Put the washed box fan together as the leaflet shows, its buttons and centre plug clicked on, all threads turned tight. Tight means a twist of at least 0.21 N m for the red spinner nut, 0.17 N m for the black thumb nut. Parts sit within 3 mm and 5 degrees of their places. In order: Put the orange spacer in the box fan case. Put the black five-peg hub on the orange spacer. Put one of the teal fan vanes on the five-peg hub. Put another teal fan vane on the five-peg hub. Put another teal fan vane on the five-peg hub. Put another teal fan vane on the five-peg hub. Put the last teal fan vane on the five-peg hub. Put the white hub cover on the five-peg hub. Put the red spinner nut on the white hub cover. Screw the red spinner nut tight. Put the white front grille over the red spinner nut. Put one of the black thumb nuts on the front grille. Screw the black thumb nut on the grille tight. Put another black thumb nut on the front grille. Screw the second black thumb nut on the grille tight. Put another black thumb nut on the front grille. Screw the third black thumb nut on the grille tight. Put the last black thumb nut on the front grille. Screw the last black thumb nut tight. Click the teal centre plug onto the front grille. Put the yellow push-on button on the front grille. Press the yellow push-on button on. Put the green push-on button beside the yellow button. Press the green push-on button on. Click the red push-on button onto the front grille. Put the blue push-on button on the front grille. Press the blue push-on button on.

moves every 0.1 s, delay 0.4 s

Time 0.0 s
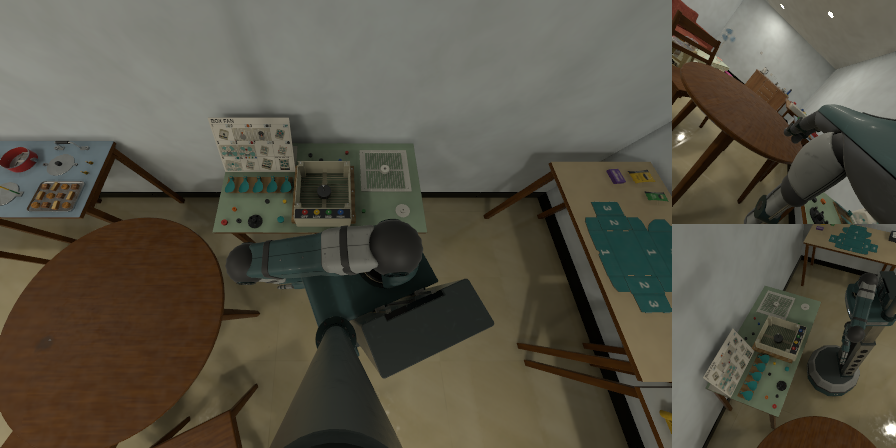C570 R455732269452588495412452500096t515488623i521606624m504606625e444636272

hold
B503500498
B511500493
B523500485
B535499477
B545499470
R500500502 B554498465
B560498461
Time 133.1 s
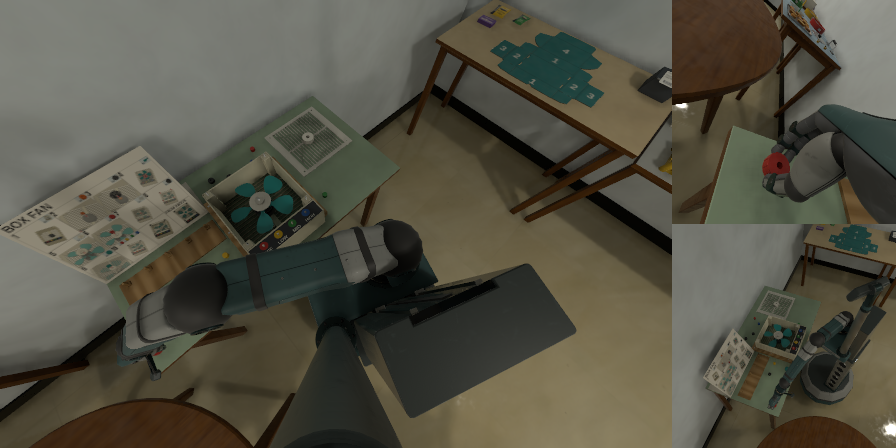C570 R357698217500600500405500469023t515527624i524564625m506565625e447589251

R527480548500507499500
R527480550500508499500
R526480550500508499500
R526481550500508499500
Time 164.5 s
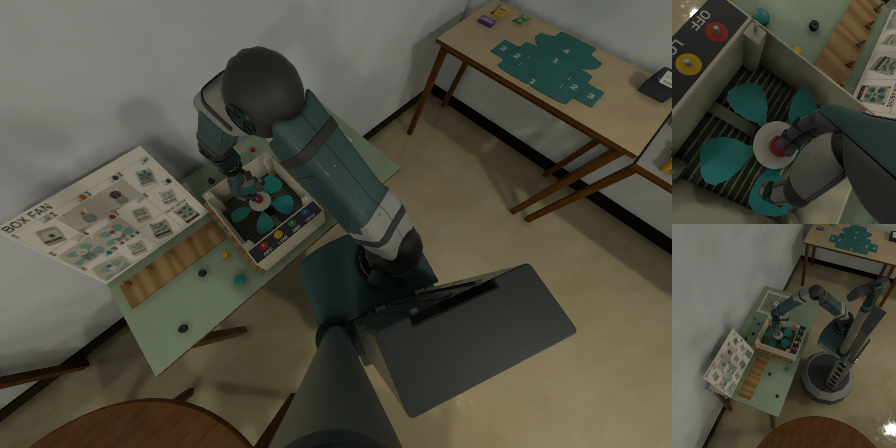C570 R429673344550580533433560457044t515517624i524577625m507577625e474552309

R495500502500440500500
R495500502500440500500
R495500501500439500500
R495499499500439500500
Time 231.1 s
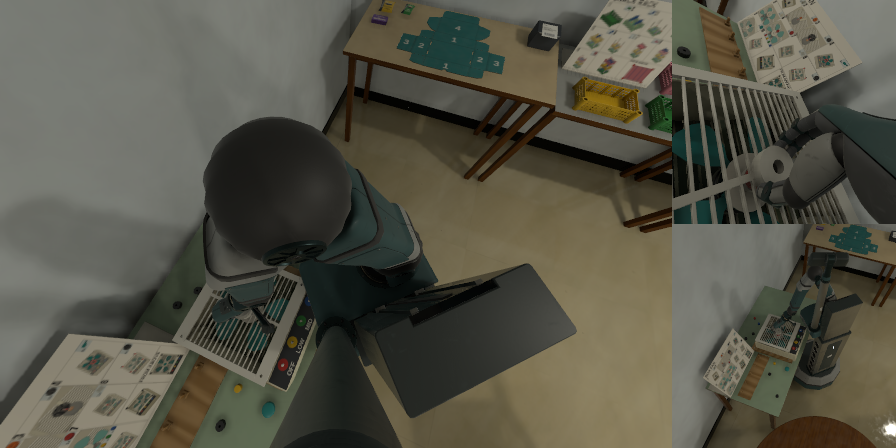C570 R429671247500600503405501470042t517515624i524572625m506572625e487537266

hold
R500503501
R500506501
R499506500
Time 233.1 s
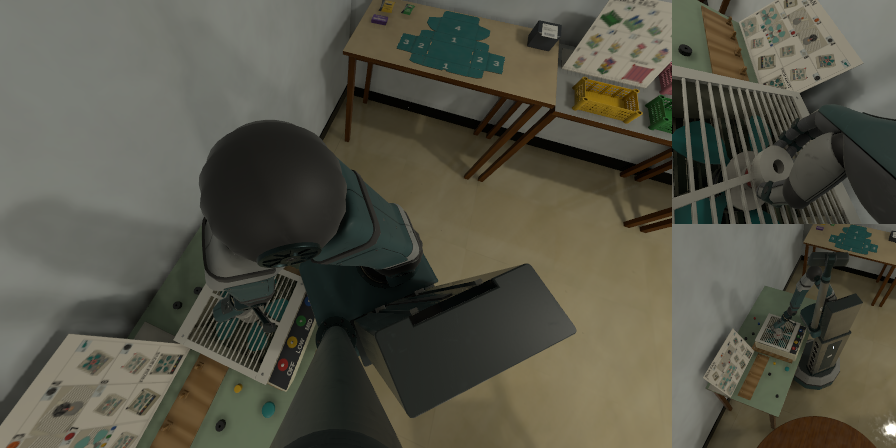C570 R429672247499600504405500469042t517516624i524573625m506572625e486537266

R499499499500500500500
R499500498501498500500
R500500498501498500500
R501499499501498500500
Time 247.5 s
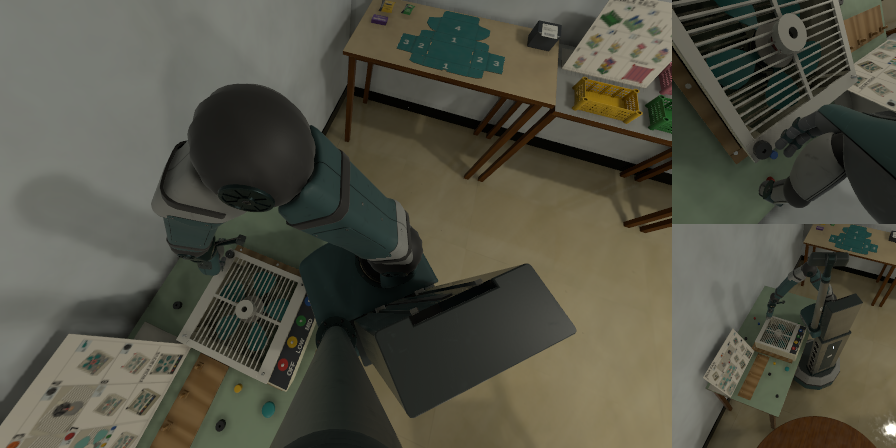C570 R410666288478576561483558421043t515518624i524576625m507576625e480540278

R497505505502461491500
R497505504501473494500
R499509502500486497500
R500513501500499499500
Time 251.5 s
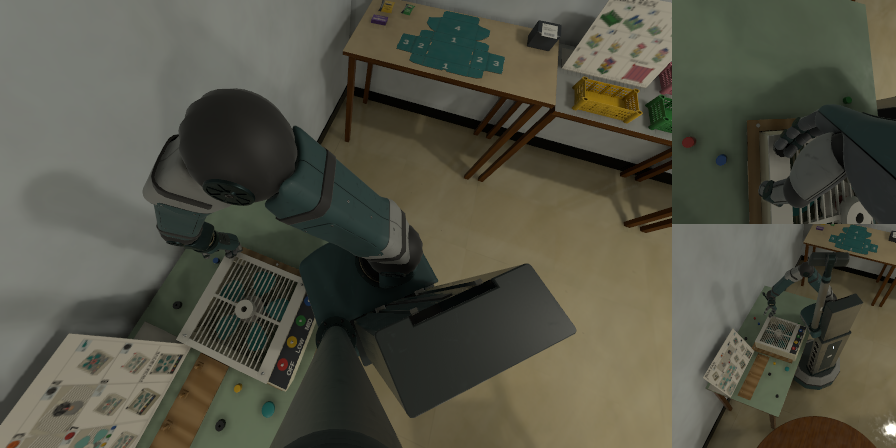C570 R406669287443580480575560526043t515518624i524576625m506576625e474544281

R503500496500440501500i498486500m500494500
R504500498500439501500i498486500m500489499
R505500498500439500500i498491500m500489498
R505500499500439500500
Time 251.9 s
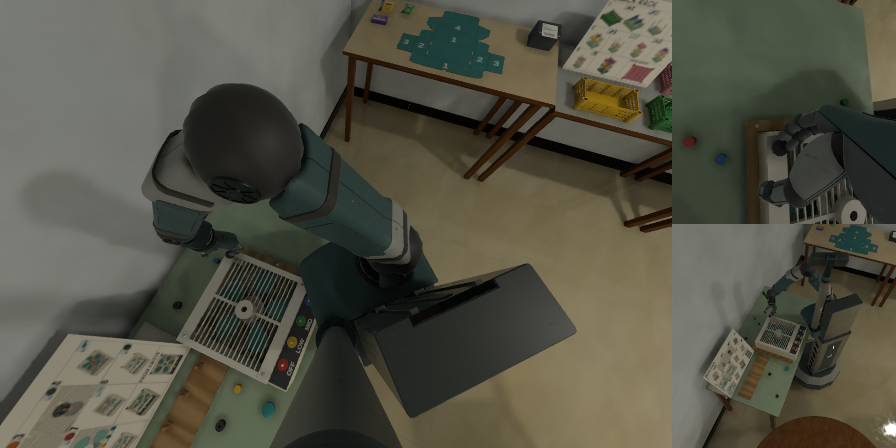C570 R407666286449580469569560541059t515518624i527593625m507590627e476542281

R506500500500440500500
R505500502500440500500i500499500
R505500503500439500500
R504500504500439500500
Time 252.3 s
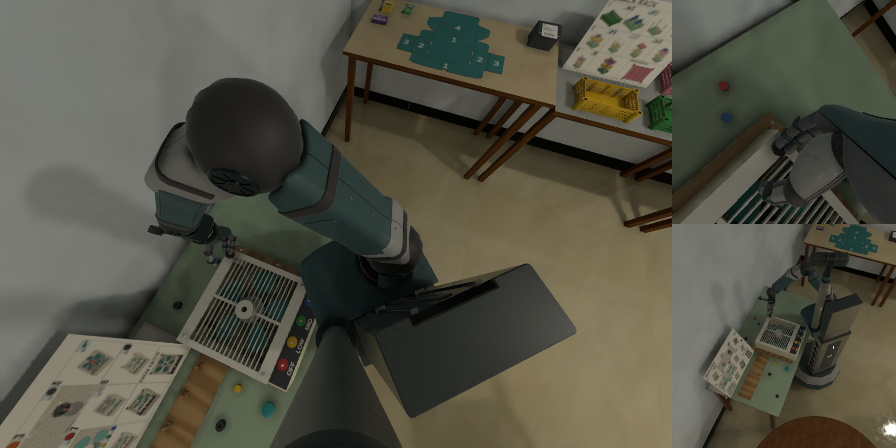C570 R411666283492580440511560579046t515518624i524578626m507580626e476543283

R504501504500439500500
R502500504500439500500
R501500505500439500500
R499500506500440500500
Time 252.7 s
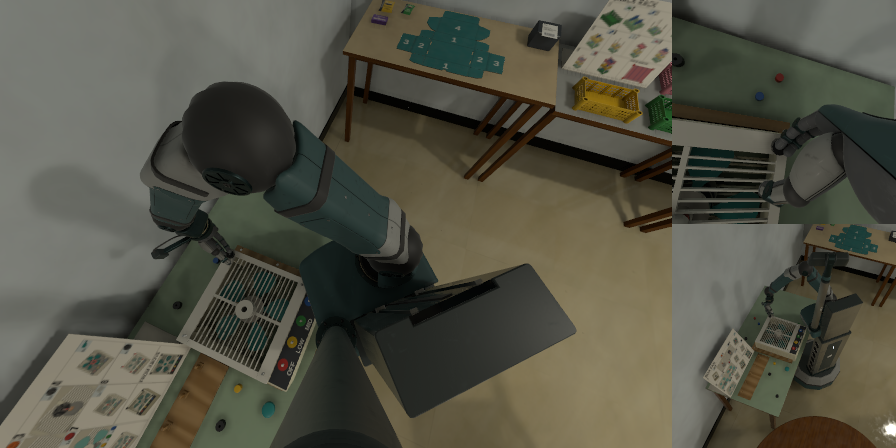C570 R415666284541580456446560559044t515518624i524576626m507577625e474545284

R499500505500440500500
R498500504500440500500
R497500504500439500500
R496500503500439500500
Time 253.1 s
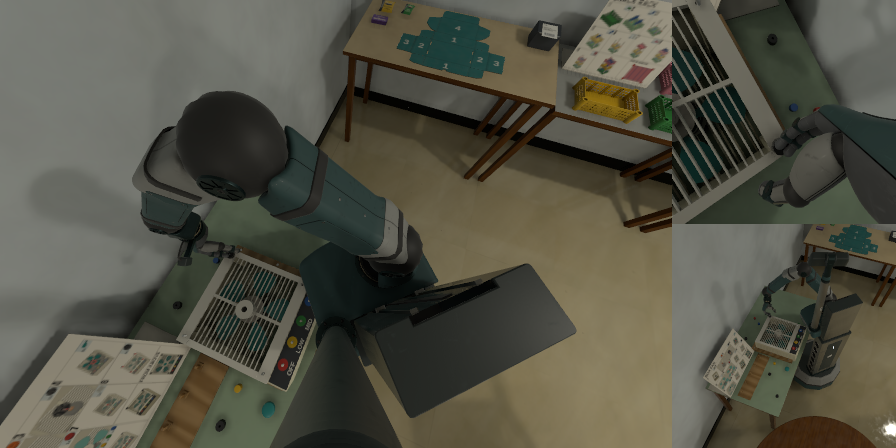C570 R416666288560580504420560495044t515518624i524576626m507577625e472546283

R495500502500440500500
R495500501500440500500
R495500500500439500500
R495500499500439500500
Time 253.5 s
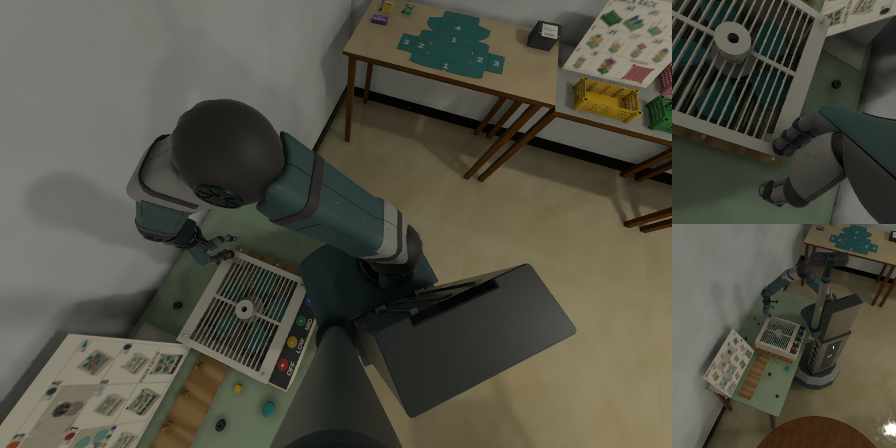C570 R414666292535580549453560435044t515518624i524576626m507577625e471547281

R496500498500439500500
R497500497500440500500
R497501496500444500500
R498508497500464500500
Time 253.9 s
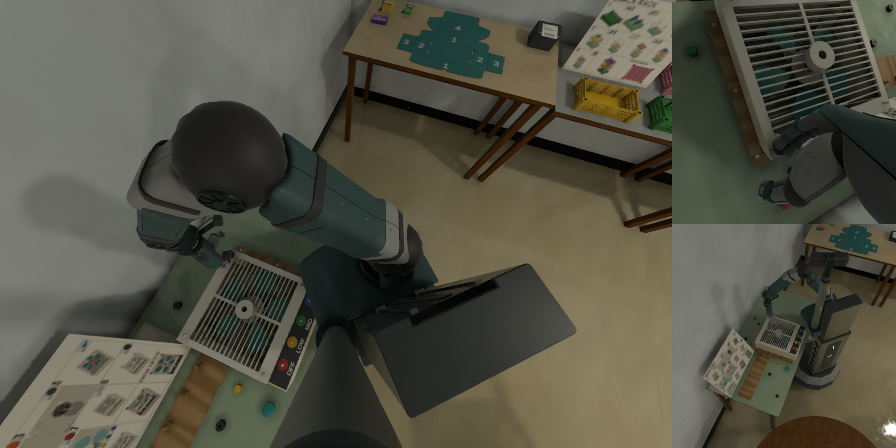C570 R410666293484580558521560423044t515518624i524576626m507577625e472545280

R500516499500490500500
R501513502500522500500
R501507504500547500500m500502501
R501506505500559500500i501505501m500504502
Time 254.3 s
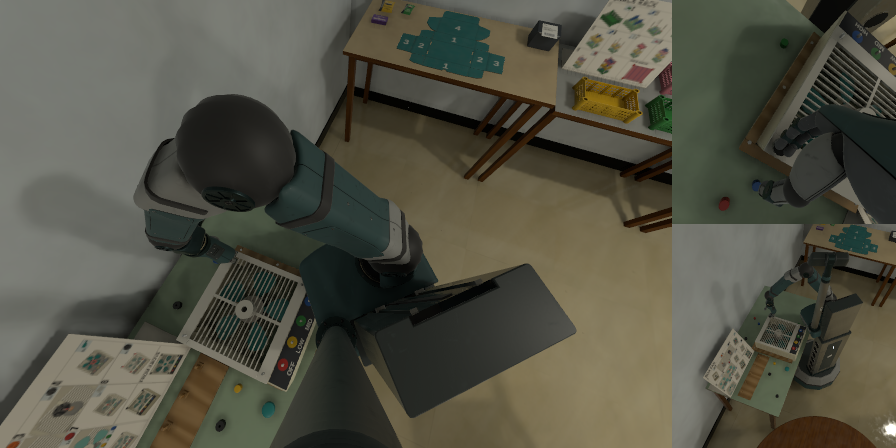C570 R407666290446580526572560465044t515518624i524576626m507577625e475544279

R502505505500561500500i501507501m500505502
R503505504500562501500i501508501m500506503
R503506504500563501500i501508501m500507503
R504506503500562500500i501509501m500508503
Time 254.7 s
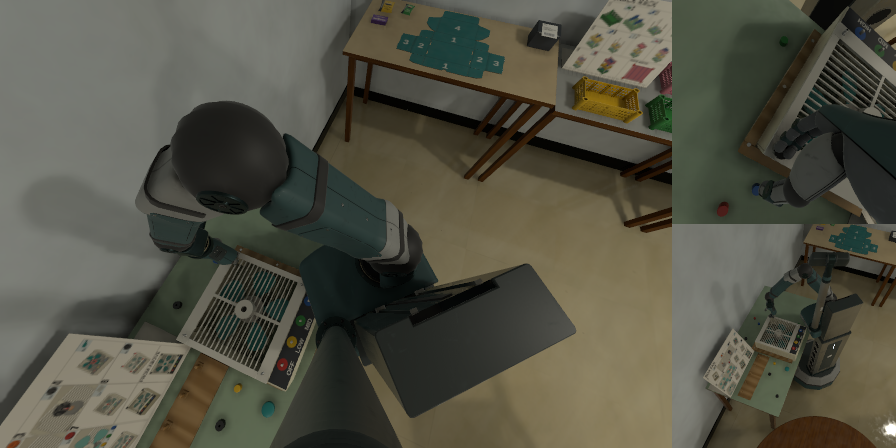C570 R408670291453580537564560451039t515518624i523571625m507572624e472546280

R504506502500562500500i501510501
R505506501500562500500m500509503
R505506500500562500500i502511501
R504507499500562500500m500510503
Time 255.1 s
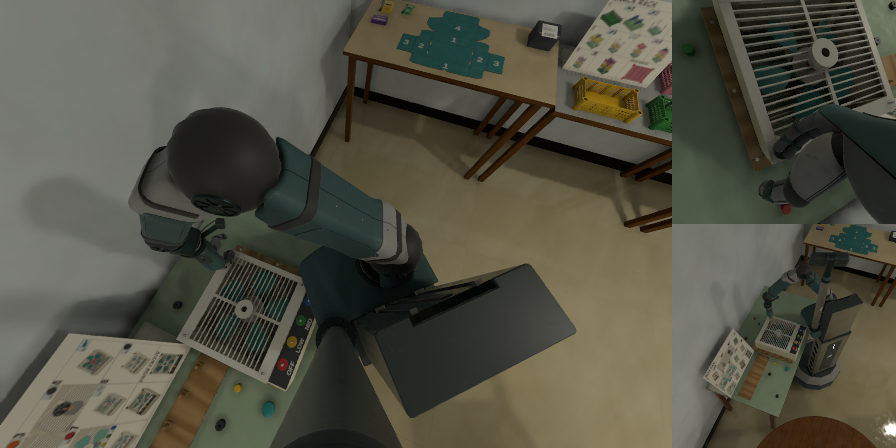C570 R411669292498580560503560420039t515518624i523572625m506573624e470547280

R503507498500562499500i502511501
R503507497500562499500i501512501m499511502
R502507497500558499500
R502507498500538499500i501513501m499512502
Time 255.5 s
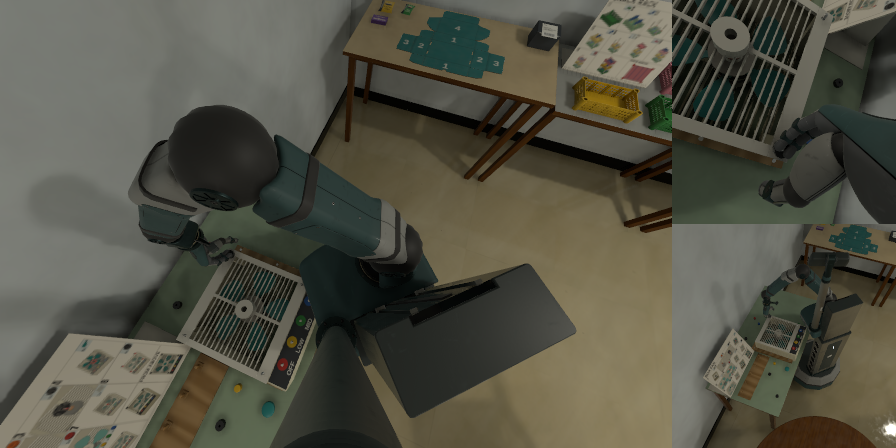C570 R415669291545580540440560448041t515518624i524573625m507574625e469548282

R502507500500516498500
Ri502514501m499512503
Rm499513503
R502507501500505498500i502515501
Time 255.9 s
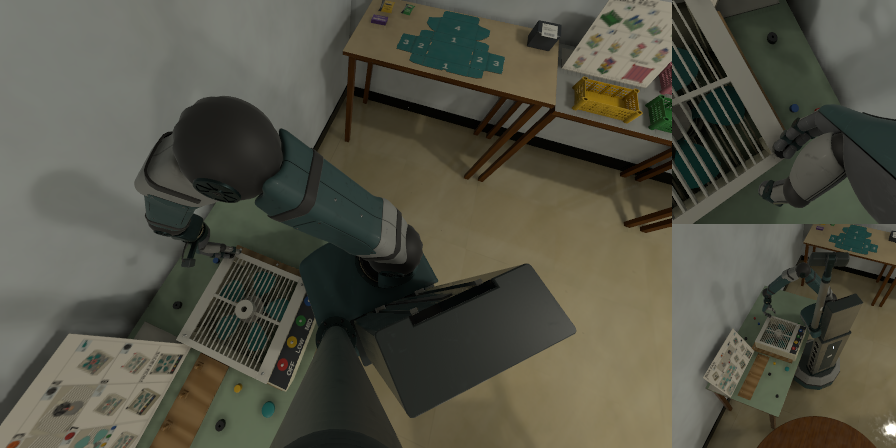C570 R415669287559581492420559511041t515518624i524573625m507574625e470547284

R501507499500525498500m499514503
R500507498499548498500i502516501
R499507497499560499500
R498507497499562499500m499514503
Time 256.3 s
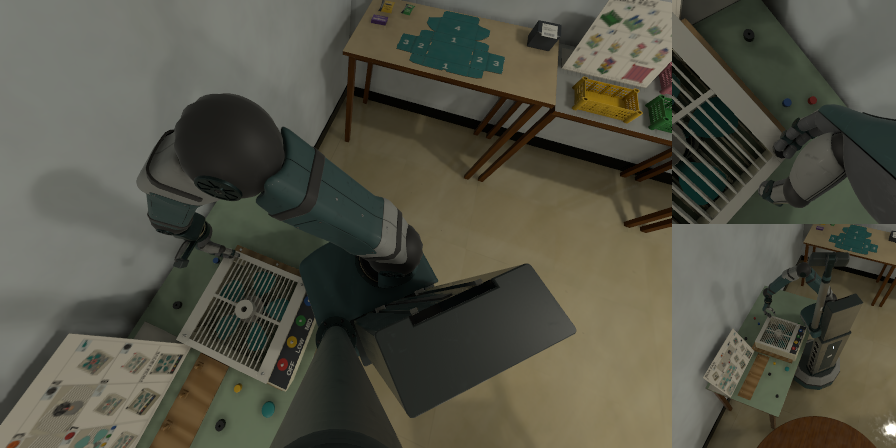C570 R415669287557581484422559522041t515518624i524574625m506574625e470547284

R497508498499562498500i502516500m499515502
R496508499499562498500
R496508500499562498500i503516500
R496508501499562498500i503517500
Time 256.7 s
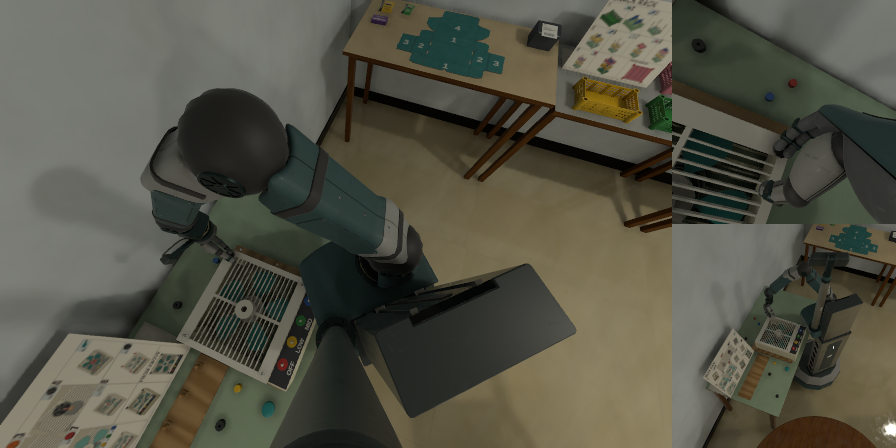C570 R414669285539581456445559559042t515518624i523574625m506575625e472546284

R497508502499563499500m500515502
R497508503500562499500
R498508504500562499500m500515502
R499507504500558499500
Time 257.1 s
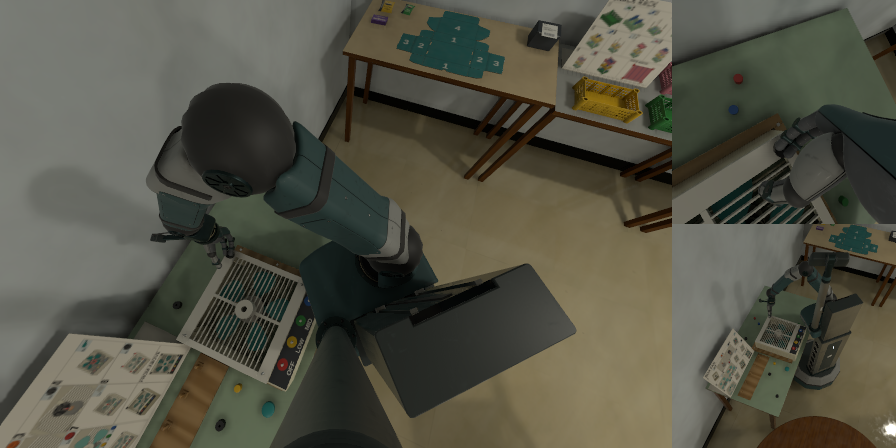C570 R410669283491580441511560579042t515518624i523575625m506575625e474544283

R500500502500537500500i503517501
R501492501500511500500
R503493499500479500500i503513500m500511502
R503497497500454500500i502507499m500502500
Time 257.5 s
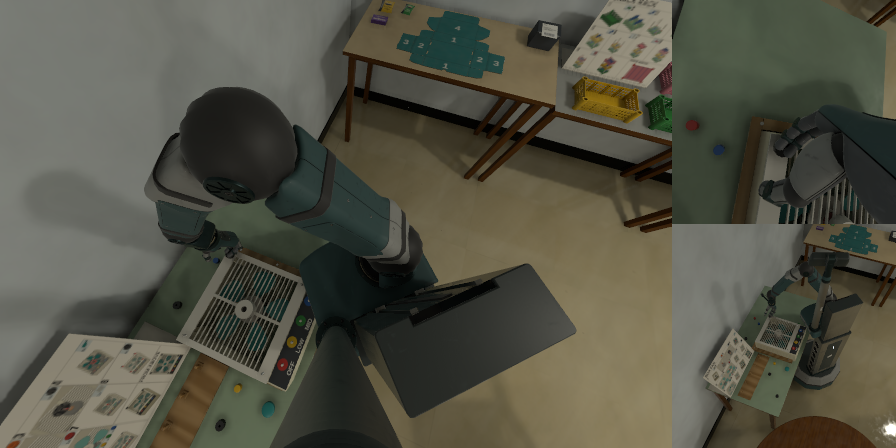C570 R407669286448580469569560541043t515518624i523576625m506576625e474544281

R502500496500442500500i500496500m500490499
R502500496500440500500i498488500m500488498
R504500498500440500500i497487500m500490499
R505500499500439500500i498490499m500495499
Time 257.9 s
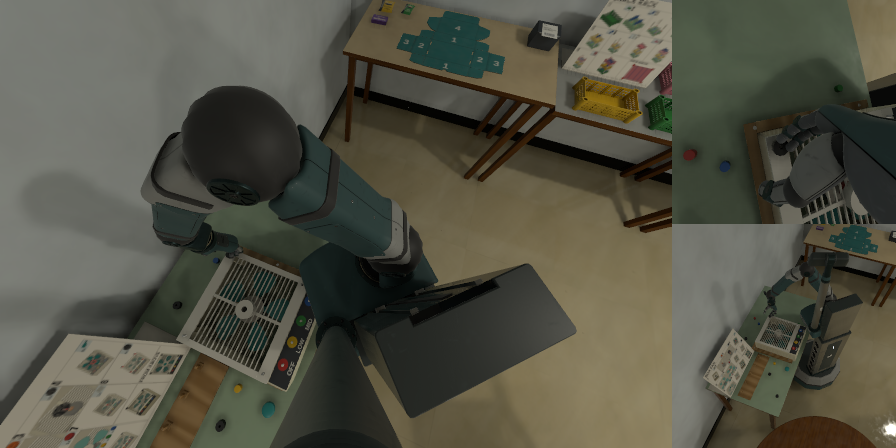C570 R407666286444580479575560527056t515518624i526589626m506589627e476542281

R506500499500439500500
R506500500500440500500
R505500502500440500500
R505500503500439500500
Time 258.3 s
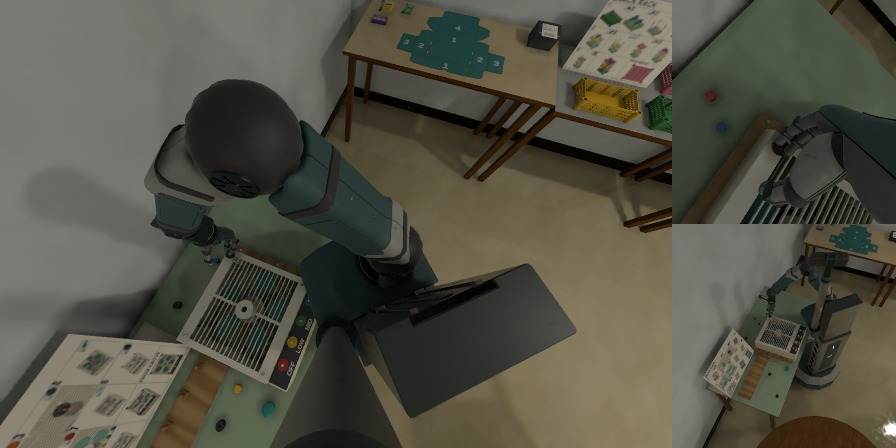C570 R410666284479580444529560575047t515518624i525581626m506578626e476543283

R503500503500439500500
R503501504500439500500
R502500505500439500500
R502500505500439500500
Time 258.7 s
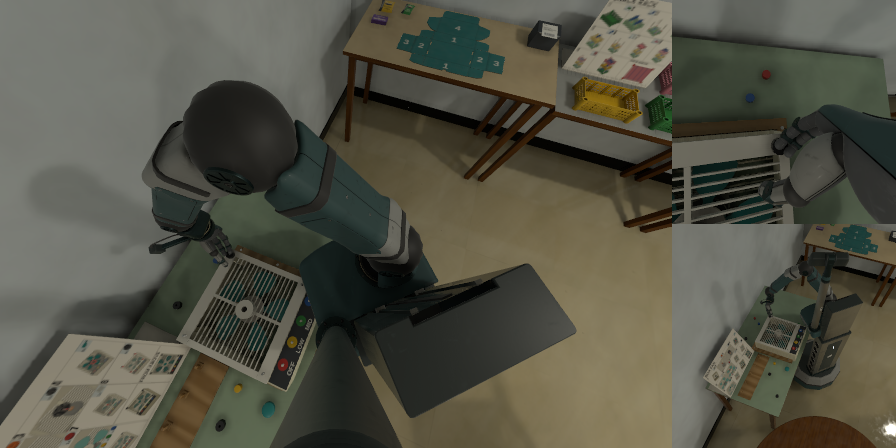C570 R414666284530580448461560569043t515518624i524576625m506576625e474544284

R500500505500440500500
R499500505500440500500
R497500505500439500500
R497500504500439500500
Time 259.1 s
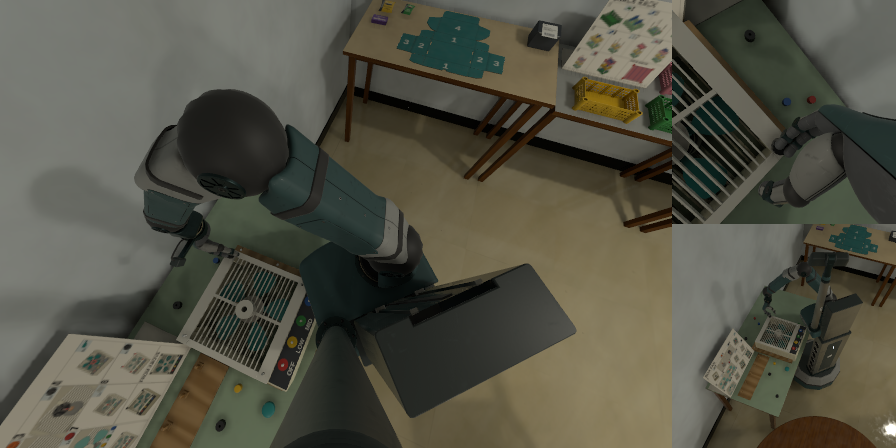C570 R416666287560580490421561513043t515518624i524576625m506576625e472546284

R496500503500439500500
R495500502500440500500
R495500501500440500500
R496500500500439500500
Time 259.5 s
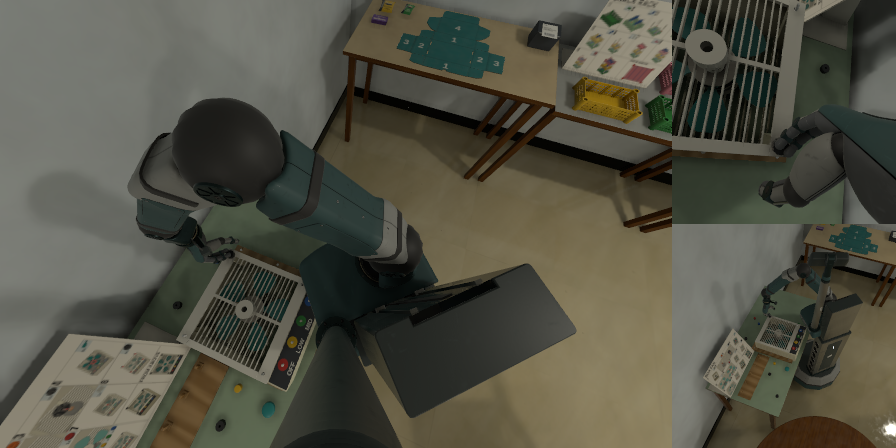C570 R415666291545580540440560447043t515518624i524576625m506576625e471547282

R496500499500439500500
R496500498500439500500
R496500497500440500500
R497502496500444500500
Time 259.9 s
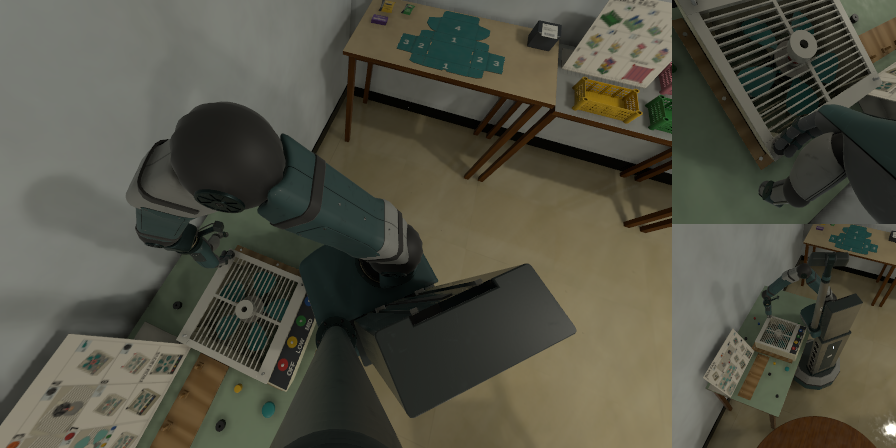C570 R411666293498580560503560420043t515518624i524576625m506576625e472546280

R498508497500464500500
R500515499500490500500
R501512502500522500500
R501507504500547500500
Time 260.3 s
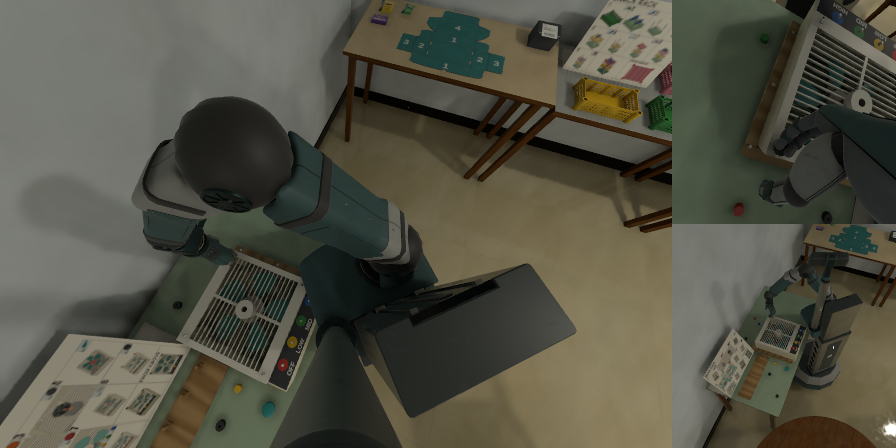C570 R408667291452580536564560452043t515518624i524576625m506576625e474544279

R501506504500559500500i500505501m501505502
R502505504500562500500m501506502
R503505504500562501500i500507502m501507503
R503505504500558501500i501508502m501508503
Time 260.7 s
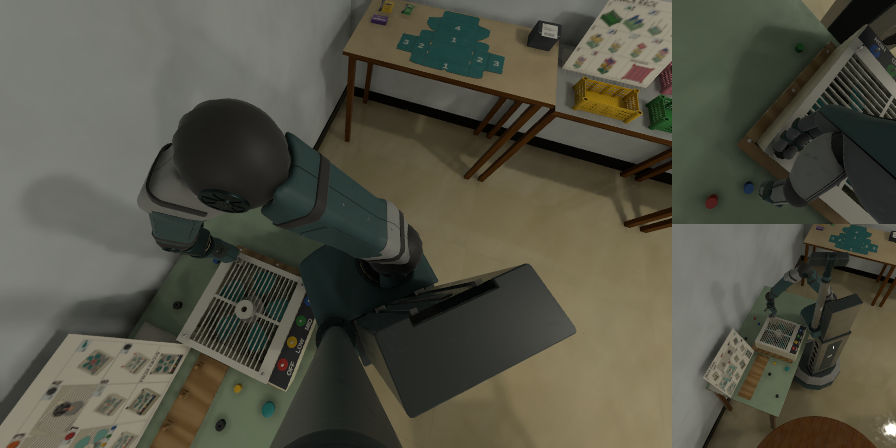C570 R407670290446580527572560465039t515518624i524572624m506572624e472545280

R502506503500538500500i501509502
Rm501508502
Ri500510501m500509502
R500506503500501500500i500511501
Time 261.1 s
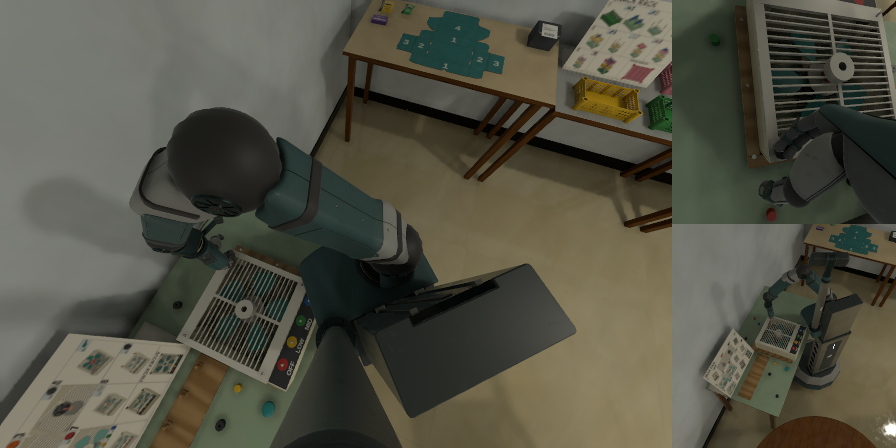C570 R410670292485580558521560423039t515518624i523572625m506572624e470547280

R501507503500505500500m500510503
R502507502500526500500i501512501
R504507502500548500500m500510503
R504507501500559499500i501513500m501511502
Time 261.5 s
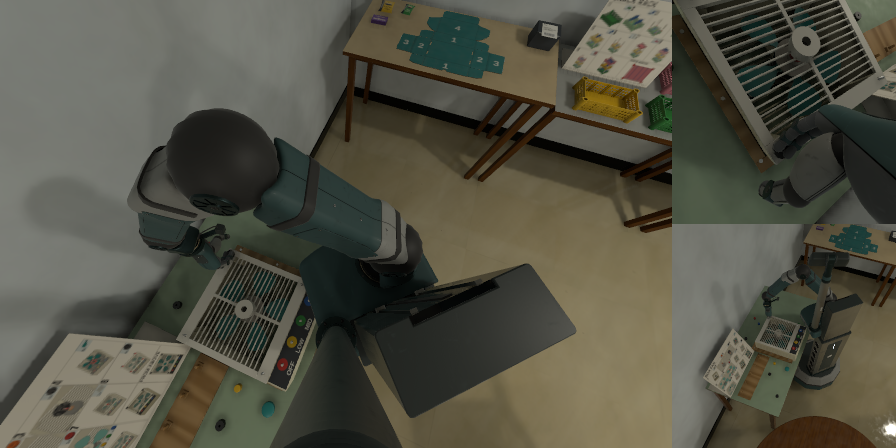C570 R411669292504580560495560420040t515518624i524572625m507573625e469548280

R504507499500562499500i501513500
R504508498500562499500i501513500m501511502
R503507497500562500500i501514501
R502507497500562499500m500512503
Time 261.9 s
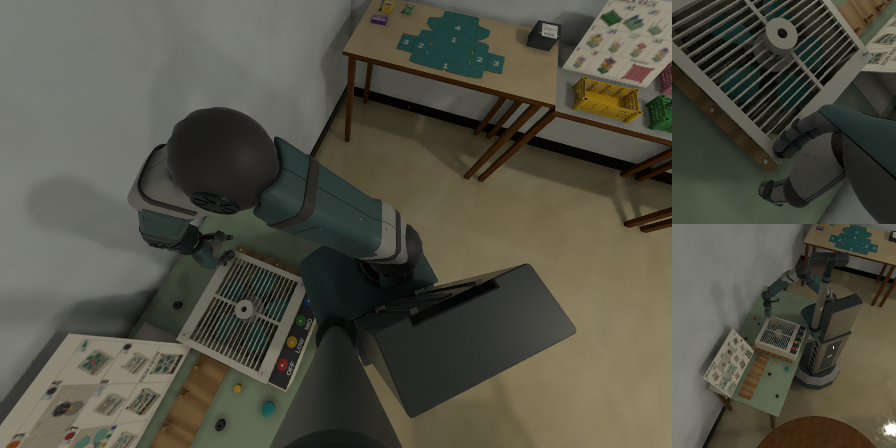C570 R413669292524580555468560427041t515518624i524573625m506574625e469548281

R501507497500562499500i501515501m500512503
R500507496499562499500m500513503
R499507496499562499500
R498507497499563498500i501516501
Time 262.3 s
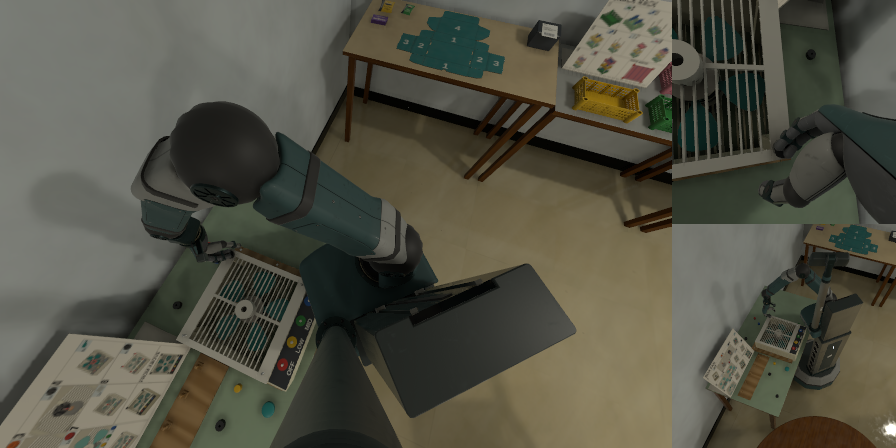C570 R415669289557580517423560478041t515518624i524574625m507574625e469548283

R497508497499562498500m500513503
R497508498499562498500
R497508499499562499500i501517500m500514503
R496508500499562499500
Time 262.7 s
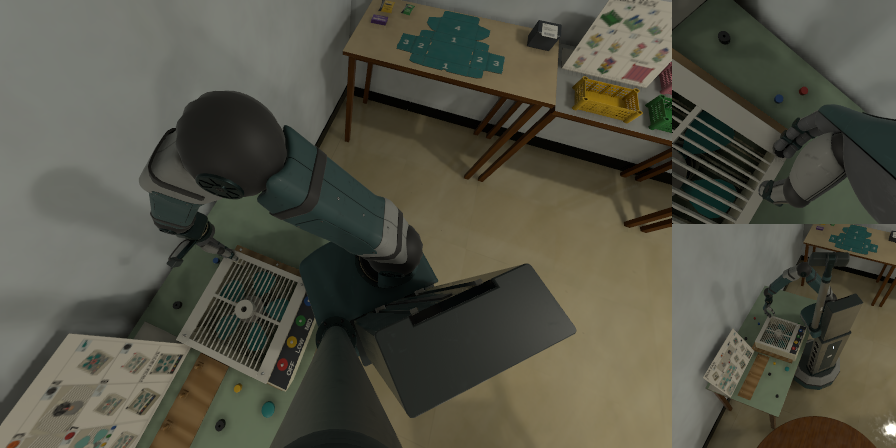C570 R415669285548581466434559546042t515518624i524574625m506575625e471546284

R496508501499562498500m501514503
R497508502499562498500i502517500
R497508502500562499500m501515502
R498508503500562499500
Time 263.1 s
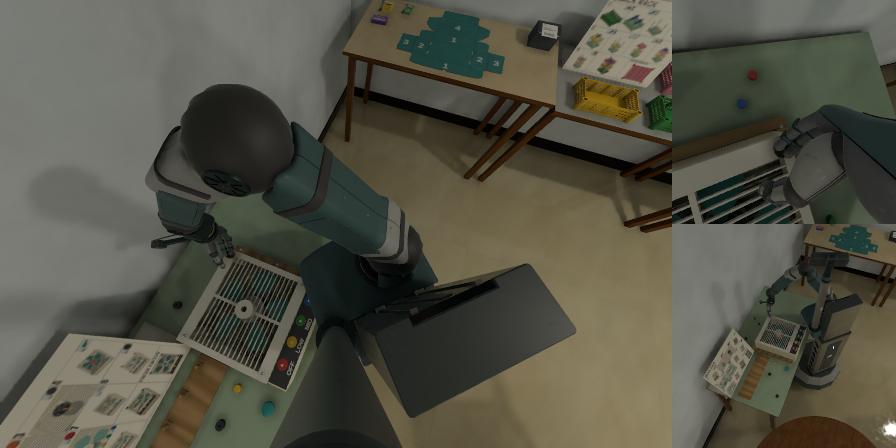C570 R411669284503580440493560580042t515518624i523575625m506575625e474544284

R498507504500558499500i502517500
R499500503500538500500
R501493501500511500500
R503493499500479500500i502513500m501510502
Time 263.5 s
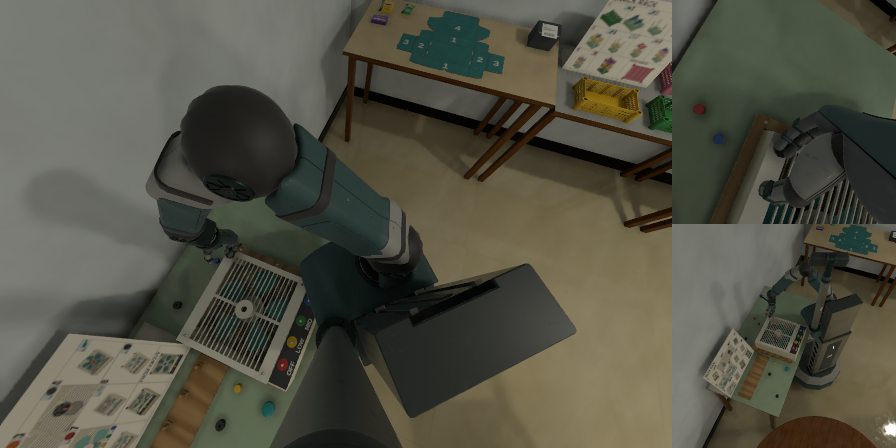C570 R407669285456580459558560555043t515518624i523576625m506576625e474544282

R503497497500454500500i501506500m501504501
R503500496500442500500i500496501m500491499
R503500496500439500500i499487500m499488498
R504500498500440501500i499487500
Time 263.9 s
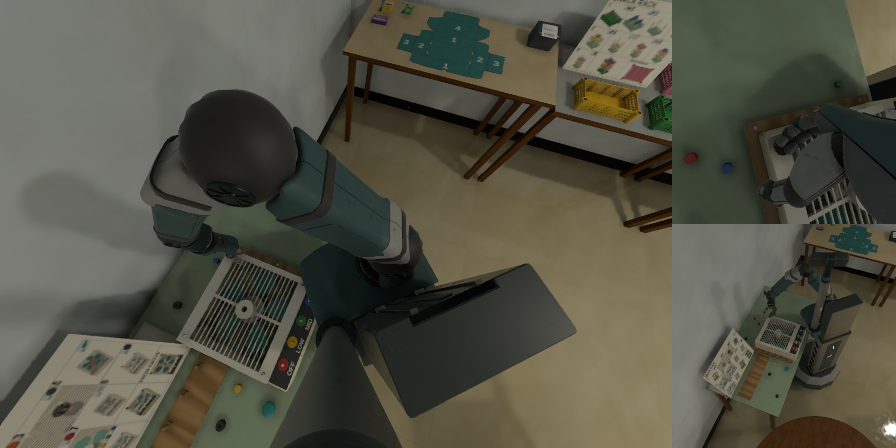C570 R407667287442580486578560518052t515518624i524585626m507585627e476543280

R505500498500440501500i498488499
R505500499500439500500m500498499
R505500500500439500500
R505500502500440500500
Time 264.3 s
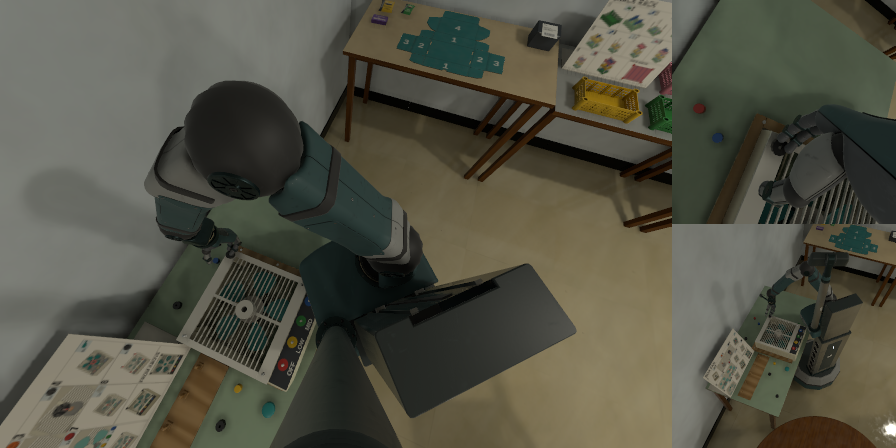C570 R409667284468580450544560567052t515518624i525588626m507581627e476543282

R505500503500439500500
R504500504500439500500
R503501504500439500500
R502500504500439500500
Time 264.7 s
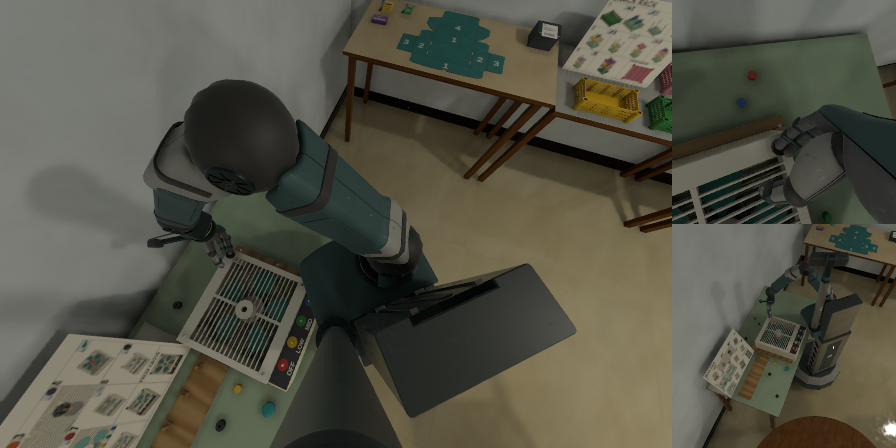C570 R413667283518580443476560576043t515518624i523576625m506576625e475544284

R502500505500439500500
R500500505500440500500
R499500505500440500500
R497500504500439500500
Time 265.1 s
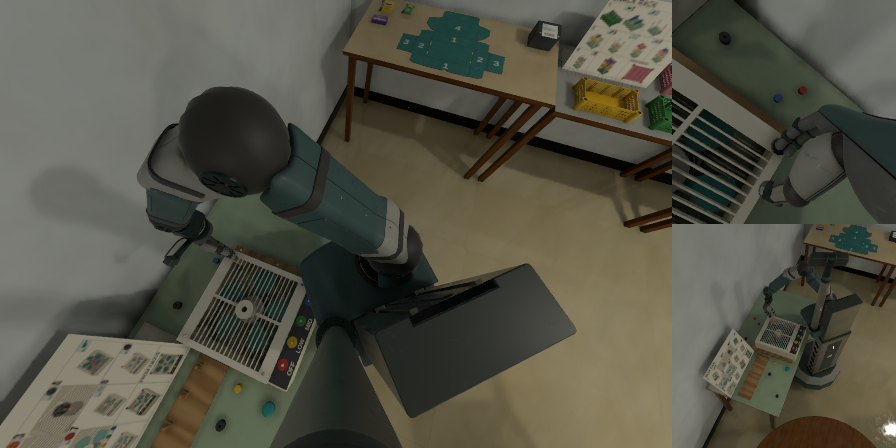C570 R416667286556580477426560530043t515518624i523576625m506576625e472546284

R497500504500439500500
R496500504500440500500
R495500503500440500500
R495500501500439500500
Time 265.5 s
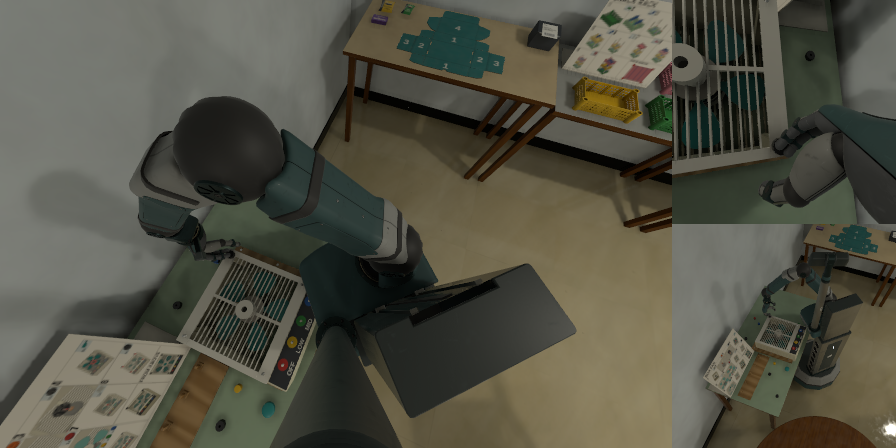C570 R416667290553580529430560462043t515518624i523576625m506576625e471547282

R496500500500439500500
R496500498500440500500
R496500497500440500500
R496500497500439500500
